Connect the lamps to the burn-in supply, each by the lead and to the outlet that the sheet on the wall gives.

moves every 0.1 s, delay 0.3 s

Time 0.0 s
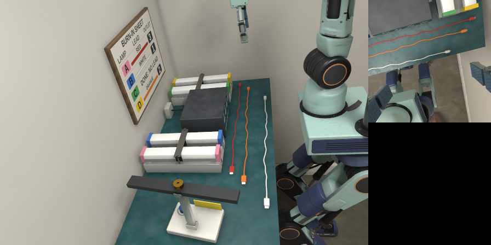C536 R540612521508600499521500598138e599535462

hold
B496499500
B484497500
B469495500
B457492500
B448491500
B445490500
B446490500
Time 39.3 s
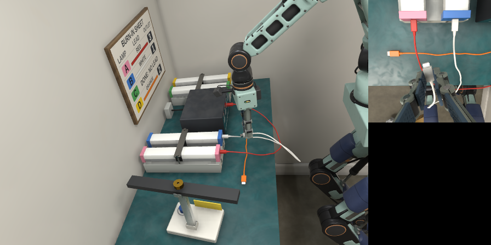C536 R524667450501600500502500600016e594546433

R505506549500508500500e488504515
R499511547500508501500e481509514
R492517539501506501500
R485521526501503500500
R482520515
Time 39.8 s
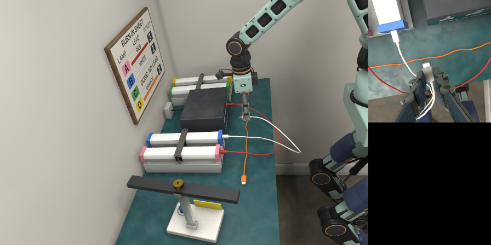C536 R527670476500600499518501598016e587548440

R483518508
R489511503500501501500
R495504500
R499500500
hold
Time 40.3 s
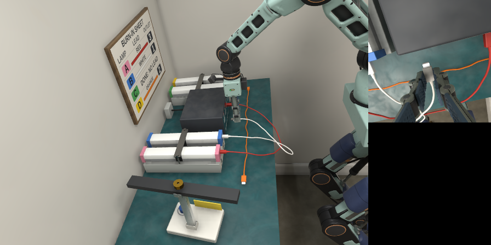C536 R519680485501600500522500598016e575556443

hold
R494500505
R489500510
R489500508500499500500
R492500503
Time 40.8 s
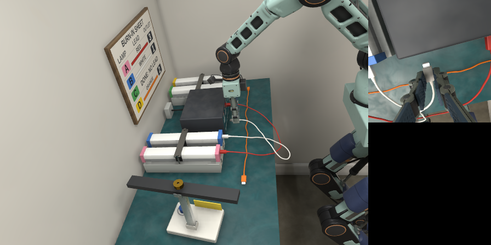C536 R518680486500600500522500598016e574557443

R494500501
R494500501
R493500502
R491500502
R489500503
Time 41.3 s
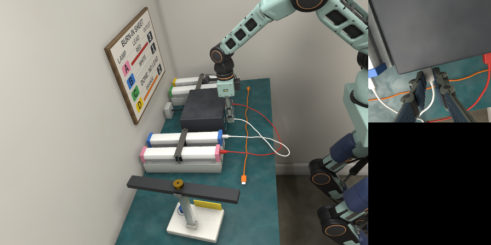C536 R513680488500600500521500598016e571559445

R488500503501500500500
R489500503501500502500
R493501502501500505500
R493501502502500507500
R494501502502500506500
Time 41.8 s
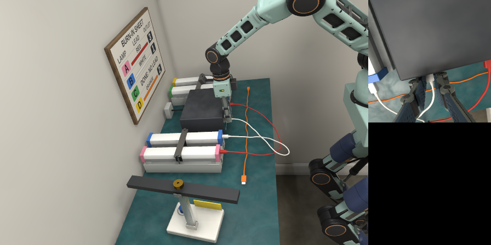C536 R511680488502600499521500598016e569561445

R496500501501500502500
R498499501500500498500
R500499501499500498500
R502500500
R502500500500500500500
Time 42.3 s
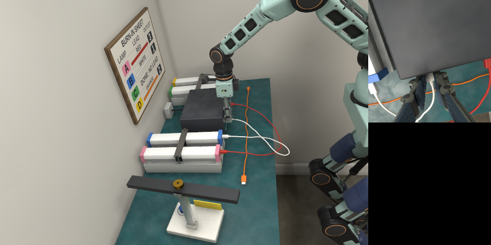C536 R512680488499600500522500598016e570560445

hold
hold
R502500500500500499510
R502500500500500499509
hold
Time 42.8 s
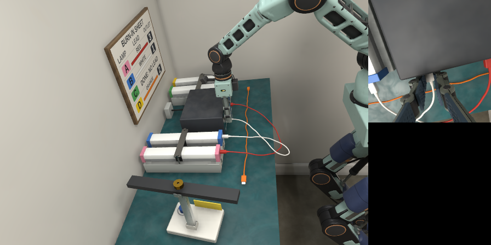C536 R512680488499600500522500598016e570560445

hold
R503493499
R508481498e513488495
R515473504500503500500e518484496
R520473515500510500500e518485501
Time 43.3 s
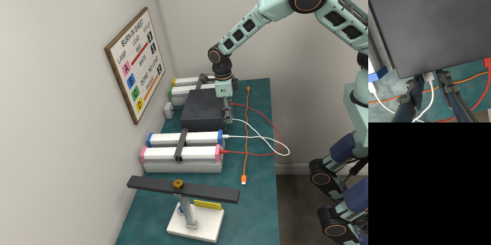C536 R512679488500600500522500598025e571559445

R522480529500518500500e511491507
R521491541500525499500
R518499547499528499500
R517501550500529500500
R517500549500528500500
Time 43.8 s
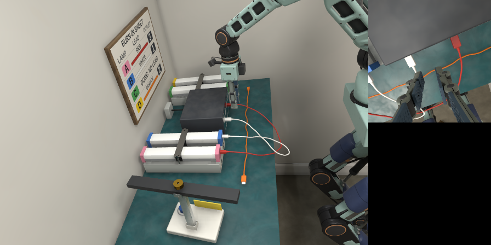C536 R522668499500600500545500589025e578553447

R517501548500528500500e485513519
R517501549500528500500
R518501549500528500500
R518501549501527500500
R517501548501527500500
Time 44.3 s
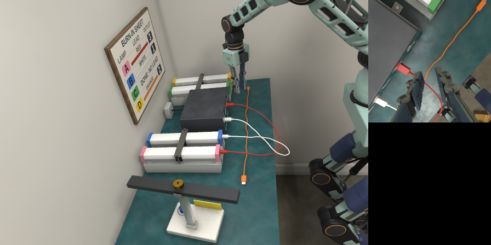C536 R531668527500600499585501552025e570559458

R517501548500527500500e489520529
R517502548500526500500
R516510545501524500500
R514522539501521500500
R509532527501515500500
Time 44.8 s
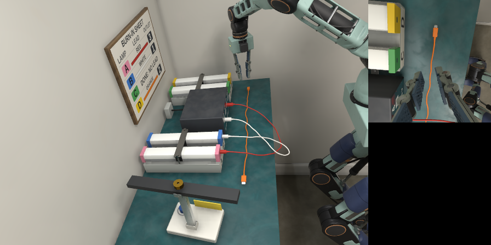C536 R541669554500600499600500502025e564569475

R504537513501507500500
R501534504501502501500
R500527500e493513503
R500517500e494509500
R499507499
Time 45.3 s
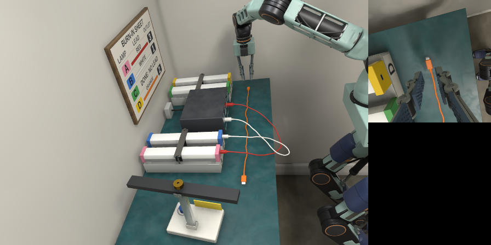C536 R545685566500600499598500479025e561581487

hold
R500499500500500500500
hold
R500500500
R500504499
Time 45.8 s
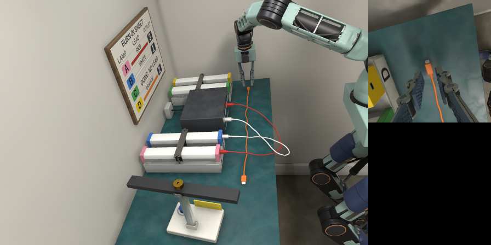C536 R545689566500600500598500479025e559583487

R500510499
R500514499
R500514499
R500511500
R500507500
R500504500
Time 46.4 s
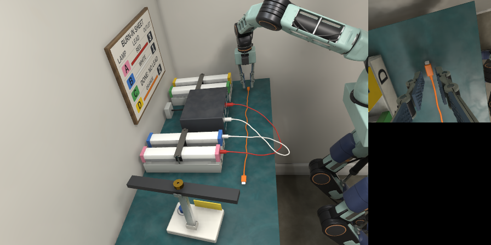C536 R545694566500600500598500479025e558585488

hold
hold
R500501500500500500475
hold
hold
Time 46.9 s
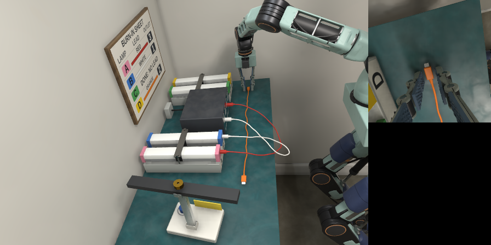C536 R545696566500600500598500479025e558586488

hold
hold
hold
R500497500
R500485501500497500500
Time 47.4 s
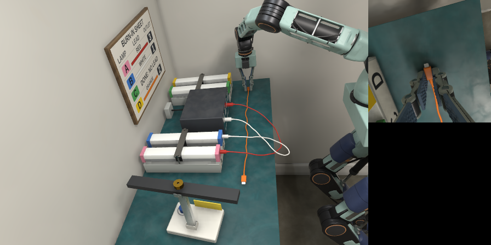C536 R545697566500600500598500479012e558587488

R501471502500494500500
R501459503500489500500
R502452504500484499500e512478495
R502448505500481499500e513479497
R502448505499481500500e514480499
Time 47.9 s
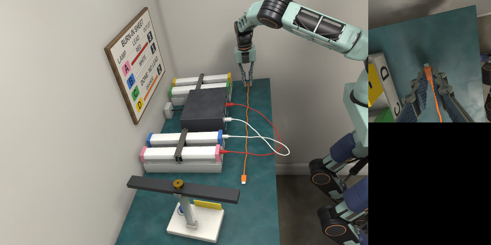C536 R545685567500600500599500488012e561580487

R502447506499481500500
R502448506500480500500
R503452505500477499500
R504459506500474499500
R502478506500472500500
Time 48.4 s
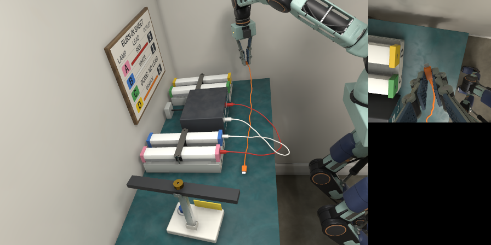C536 R546656570500600500597500525012e570568486

R501501506500471500500
R495524504500471500500e497507506
R490539502500472500500
R486547499500473500500
R486548499501475500500
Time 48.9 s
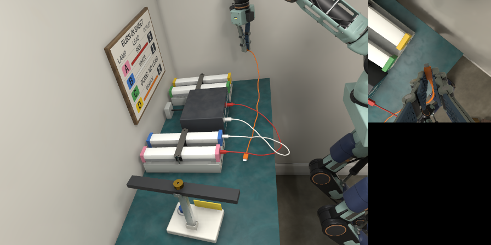C536 R546650572500600500570500571012e574566490

R487544499501478500500
R488538500501481500500
R490530500500485501500
R493522500500489501500
R497511500501494500500
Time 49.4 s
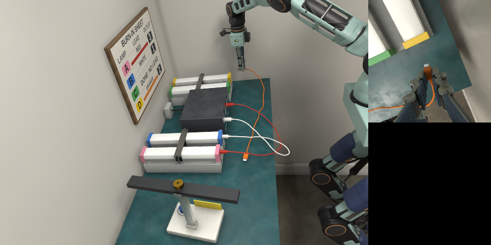C536 R539674572501600500532500595012e569574495

R499503499
R500499500500500500500
R500499500
hold
R499500501
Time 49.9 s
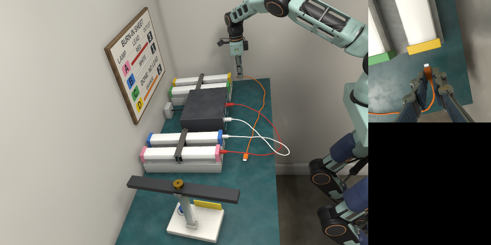C536 R537680572500600500522500598012e568577496

R493501504
R488501507
R488501506
R492500504
R494500501
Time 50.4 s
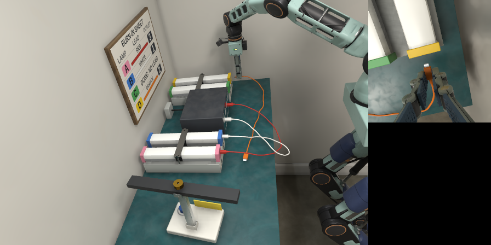C536 R535680573501600500522500598012e568580498

R495500501e497505499
R494500501500500501500
R493500502
R490500502501500502500
R488501502
